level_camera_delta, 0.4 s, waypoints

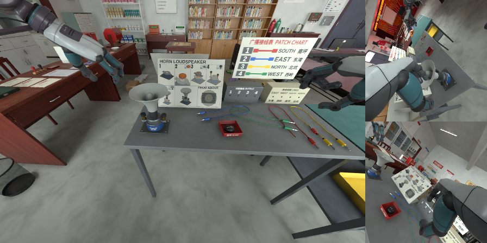R 423 198 353, -13 89 44, -47 -44 76, 38, tips 22 18 144, 22 98 145, 9 54 93. L -287 174 443, -5 91 40, -100 -6 -1, 61, tips 22 -17 153, 30 -99 155, 6 -99 154. Base. Camera 1274, 0 66 75, 100 0 0

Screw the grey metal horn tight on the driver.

R501501500500500500501t500501500i500500500m500500500 L498499500501498499501t500500500i500500500m500501500
